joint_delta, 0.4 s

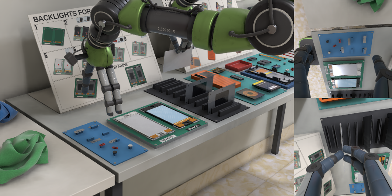R joints -18 6 90 -14 -58 -156, 552 -92 956, 0 1 -100, -100 3 0, 0, tips 0 -6 144, 12 7 146, -12 7 146. L joints 21 -12 105 22 -59 145, 431 319 934, -1 0 -100, 99 -15 -1, 126, tips 0 75 145, 12 -74 147, -12 -74 147. Torso joints 812. Base. Camera -379 924 1366, 67 -63 -39, -68 -73 3

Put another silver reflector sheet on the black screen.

R417509524384360758500t500508496i500494498m500493497 B500500500
